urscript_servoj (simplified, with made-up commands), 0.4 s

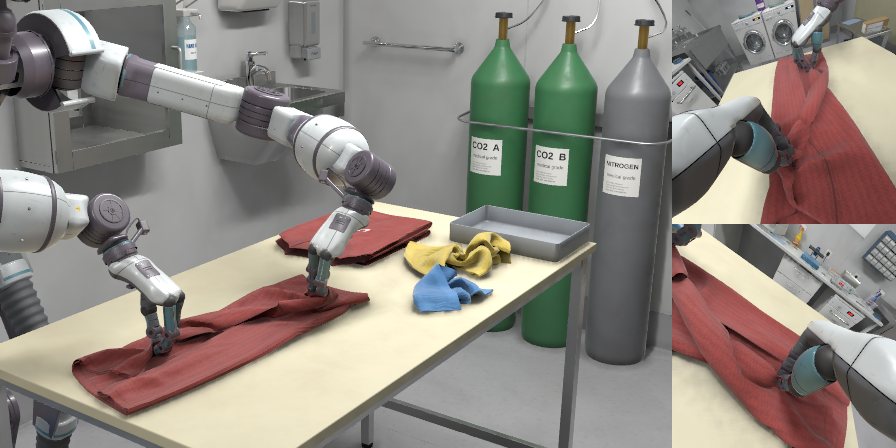R joints 101 46 -103 114 33 -66 86, 689 -115 32, 1 1 -100, 100 1 1, 0, tips 17 49 154, 25 66 155, 6 64 154. L joints 94 39 -77 64 111 -74 -54, 798 224 66, -26 0 -97, -24 97 7, 0, tips 20 -49 154, 32 -60 154, 6 -63 154. Torso joints 470. Base. Camera 1918 -1256 764, -56 77 -29, 81 59 0
right: servoj([1.7581, 0.7979, -1.7895, 1.9955, 0.5741, -1.1556, 1.4929])
right: rq_move(255)
right: set_thumb([0.017, 0.049, 0.154])
right: set_index([0.025, 0.066, 0.155])
right: set_middle([0.006, 0.064, 0.154])
left: servoj([1.6358, 0.6862, -1.3469, 1.1241, 1.9410, -1.2840, -0.9381])
left: rq_move(255)
left: set_thumb([0.020, -0.049, 0.154])
left: set_index([0.032, -0.060, 0.154])
left: set_middle([0.006, -0.063, 0.154])
set_torso([0.470])
set_base([0.000, 0.000, 0.0000])

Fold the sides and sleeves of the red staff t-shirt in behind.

right: servoj([1.7707, 0.8090, -1.7894, 2.0105, 0.5862, -1.1683, 1.4882])
right: set_thumb([0.025, 0.078, 0.142])
right: set_index([0.029, 0.045, 0.147])
right: set_middle([0.007, 0.056, 0.150])
left: rq_move(254)
left: set_thumb([0.024, -0.077, 0.142])
left: set_index([0.029, -0.043, 0.146])
left: set_middle([0.007, -0.054, 0.150])
